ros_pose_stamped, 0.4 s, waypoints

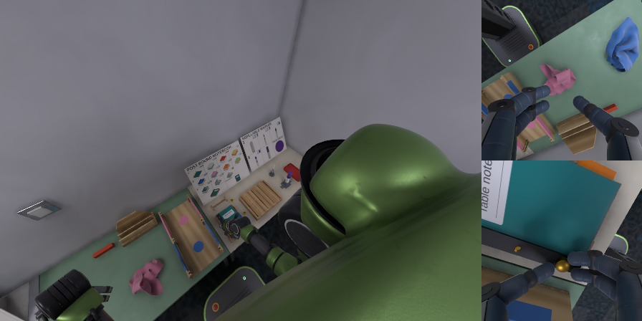R 350 -177 805, 0 0 -100, -90 -43 0, 17, tips 0 -17 128, 12 16 129, -12 18 131. L 402 342 1085, 0 0 -100, 57 82 0, 32, tips 0 25 145, 12 -24 147, -12 -24 147. Base. Head -39 50. Camera 92 -48 1814, 50 -40 -77, -62 -78 0
right_pose: {position: {x: 0.3502, y: -0.1770, z: 0.8049}, orientation: {x: -0.845, y: 0.534, z: 0.002, w: 0.000}}
right_gripper: {position: 0.0171}
right_thumb: {thumb_x: 0.0000, thumb_y: -0.0174, thumb_z: 0.1285}
right_index: {index_x: 0.0115, index_y: 0.0157, index_z: 0.1294}
right_middle: {middle_x: -0.0115, middle_y: 0.0180, middle_z: 0.1307}
left_pose: {position: {x: 0.4017, y: 0.3415, z: 1.0847}, orientation: {x: 0.300, y: 0.954, z: 0.001, w: 0.001}}
left_gripper: {position: 0.0315}
left_thumb: {thumb_x: 0.0000, thumb_y: 0.0245, thumb_z: 0.1451}
left_index: {index_x: 0.0115, index_y: -0.0240, index_z: 0.1469}
left_middle: {middle_x: -0.0115, middle_y: -0.0242, middle_z: 0.1468}
base: {forward: 0.0000, left: 0.0000, turn_left: 0.000}
head: {pan: -0.675, tilt: 0.873}

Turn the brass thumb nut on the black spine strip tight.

right_pose: {position: {x: 0.3502, y: -0.1770, z: 0.8049}, orientation: {x: -0.978, y: 0.211, z: 0.001, w: 0.000}}
right_gripper: {position: 0.0197}
right_thumb: {thumb_x: 0.0000, thumb_y: -0.0183, thumb_z: 0.1294}
right_index: {index_x: 0.0115, index_y: 0.0173, index_z: 0.1298}
right_middle: {middle_x: -0.0115, middle_y: 0.0183, middle_z: 0.1307}
left_pose: {position: {x: 0.4020, y: 0.3410, z: 1.0847}, orientation: {x: 0.300, y: 0.954, z: 0.001, w: 0.001}}
left_gripper: {position: 0.0323}
left_thumb: {thumb_x: 0.0000, thumb_y: 0.0246, thumb_z: 0.1450}
left_index: {index_x: 0.0115, index_y: -0.0238, index_z: 0.1469}
left_middle: {middle_x: -0.0115, middle_y: -0.0241, middle_z: 0.1469}
